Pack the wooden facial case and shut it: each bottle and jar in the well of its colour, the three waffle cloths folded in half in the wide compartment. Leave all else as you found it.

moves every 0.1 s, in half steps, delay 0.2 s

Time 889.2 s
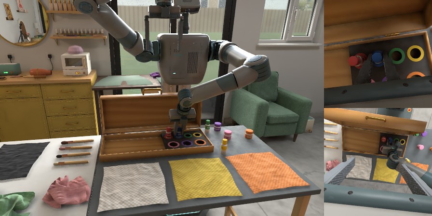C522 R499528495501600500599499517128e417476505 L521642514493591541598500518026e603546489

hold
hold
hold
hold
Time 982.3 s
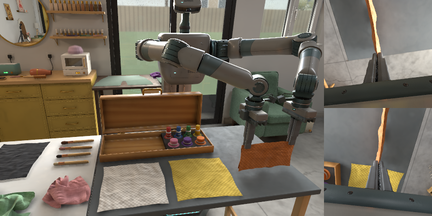C522 R588621446500600500518500402002e511528476 L639621456500600500482500598002e672522529

R496476503 L498474504
R496476503 L498474504
R496476503 L498476504
R498476504 L498476502
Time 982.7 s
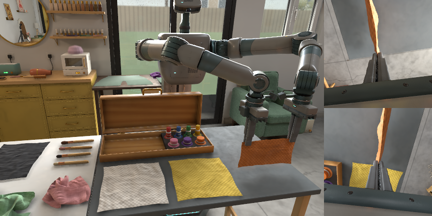C522 R587618447500600500518500402002e510526476 L639618456500600500482500598002e672520530

R498476504 L498476502
R498478504 L500476502
R498478504 L500478504
R496482503 L498480504
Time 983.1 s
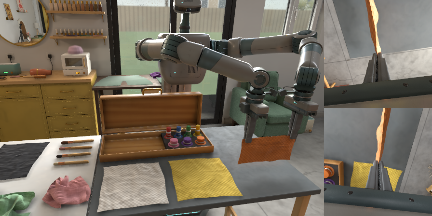C522 R587614447500600500518500402002e510524476 L639614456500600500482500598002e672519531

R496484503 L498484504
hold
hold
hold
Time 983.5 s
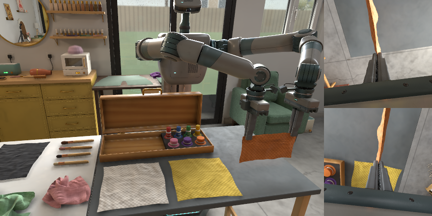C522 R587611447500600500518500402002e510522476 L639611457500600500482500598002e673518531

hold
hold
hold
hold
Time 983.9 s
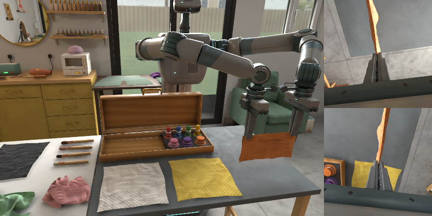C522 R587611447500600500518500402002e509522476 L639611457500600500482500598002e673518531

hold
hold
hold
B500493500
B500480500
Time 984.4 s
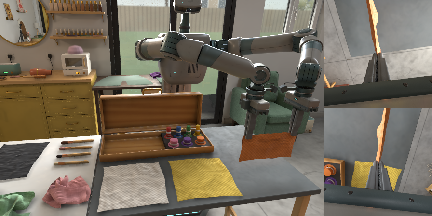C522 R587611447500600500518500402002e509522476 L639611457500600500482500598002e673518531

B500464500
B500451500
B500443500
B500441500
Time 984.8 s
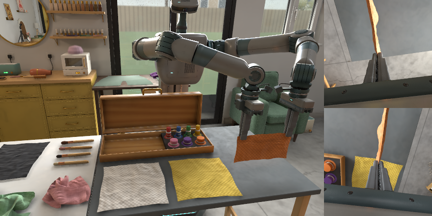C522 R579611446500600500518500402002e502522475 L630611455499600500482500598002e666517530

B500446499
B500456500
B500471500
hold
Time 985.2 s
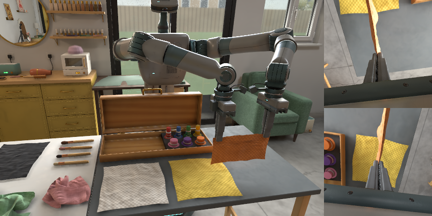C522 R553611441501600500517500402002e479522471 L605610451501600500483500598002e642517526

hold
hold
R502498502500500502500
hold
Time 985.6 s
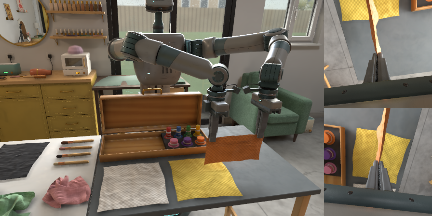C522 R550611441501600500518500402002e472522470 L601611450500600500482500598002e635518525

hold
hold
hold
hold
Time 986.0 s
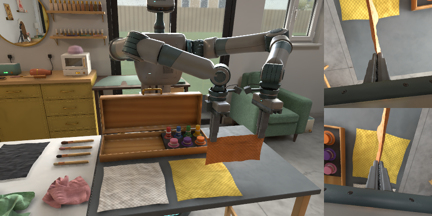C522 R549611441500600500517500402002e472522470 L601611450500600500482500598002e635517525

hold
hold
R496498502
hold
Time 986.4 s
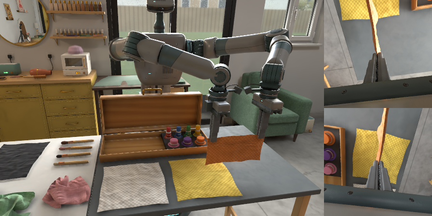C522 R550611441500600500518500402002e472522470 L602611450500600500482500598002e635518525

hold
R494498503 L496498502
R490498503 L490498501
R482496500 L482496500
R474496497 L474496499
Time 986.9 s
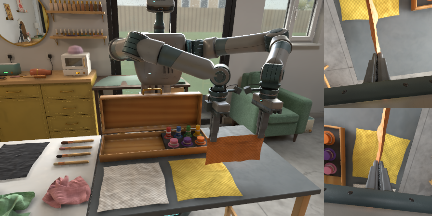C522 R550611441500600500518500402002e472522470 L601611450500600500482500598002e635518525

R466496496 L468496498
R460496495 L460496495
R452496496 L452496494
R444494495 L446494494
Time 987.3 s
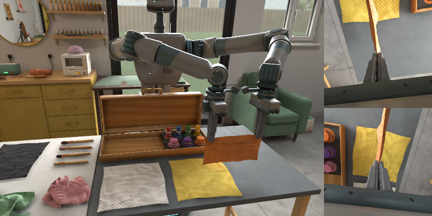C522 R547611440500600500518500402002e469521469 L598611450500600500482500598002e634517523

R436494494 L438494495
R430494494 L430494494
R422496495 L422494495e462492461
R414494494 L416494496e457494457
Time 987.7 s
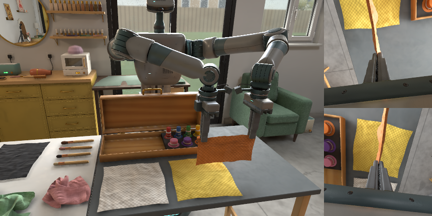C522 R539610439500600500518500402002e461519467 L591610449500600500482500598002e631517520

R406494495 L408494497e451490454
R400494496 L400494496
R393494499502500500500 L396494498502500500500
R391496499506500503500 L393494499504500500500
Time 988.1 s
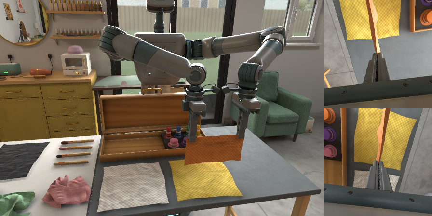C522 R526610438500600500518500402002e449516465 L578610447500600500482500598002e625515514

R389494501508500503500 L391494501506500501500
R389496503510500503500e415496502 L391494503508500501500
R389496505510500503500 L391494505510500503500e424502447
R390496507512500503500 L390496507512500503500e420504448
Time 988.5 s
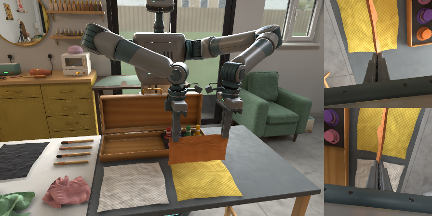C522 R509609437500600501518501402002e434515464 L561609447500600502482498598002e615514506

R390496509514500504500 L390496509512500503500
R390498511514500504500 L392498511514500502500
R391498515516500502500 L391498515514500502500
R393498519516500502500 L393498519514500502500
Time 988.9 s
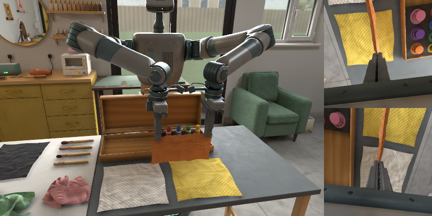C522 R492609438499600507518507402002e419514465 L544609447499600508482492598002e603514498

R394498526516500504500 L394498528514500504500
R395498532516500504500e427506519 L397496532516500504500
R397496538518500504500 L399498538516500504500
R400496544518500504500 L402498543518500504500
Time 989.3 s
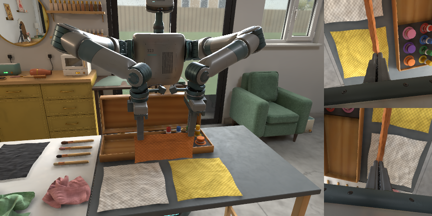C522 R475609440498599515518516403002e405515467 L526609450498599515482485597002e591516491

R403498551518500504500 L405498551518500504500
R409498558518500504500 L409498558518500504500e436516480
R417498567518500504500 L417498569518500502500
R426498578518500504500 L426498578518500502500
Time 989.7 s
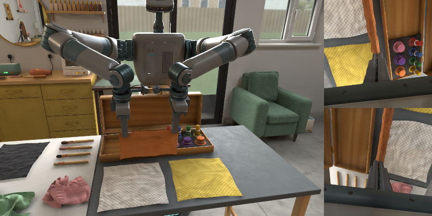C522 R458609447496597524517525405002e392516472 L510609456496597524483475595002e580519487

R437498587518500504500e446506528 L439500587518500504500
R446500594518500504500e453504527 L448502595518500504500
R456502599518500504500e461502524 L458502600518500504500
R462504602518500504500 L464504602518500504500
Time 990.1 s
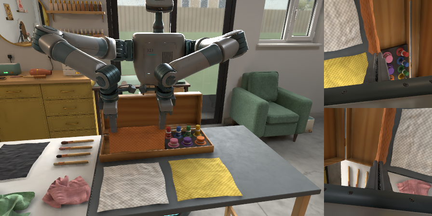C522 R446609458495594533517533407002e381517477 L497609467495594534483466593002e572520485

R468506603518500504500 L470506603516500504500
R472508599518500504500 L476510600516500502500
R479512592518500504500 L481512592516500502500
R484516583516500504500 L486516585516500502500e497528496
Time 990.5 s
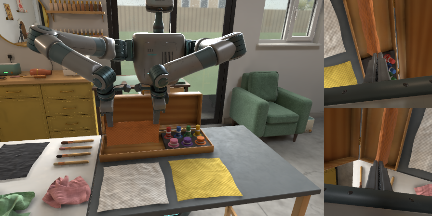C522 R439610474493591541516542411002e373517482 L490610483493591542484458589002e571522484

R487520573516500504500 L489520573516500504500e497530496
R490522563514500504500 L492522564514500504500
R491524555512500503500 L493524556512500503500
R492524549510500501500 L494522550510500501500
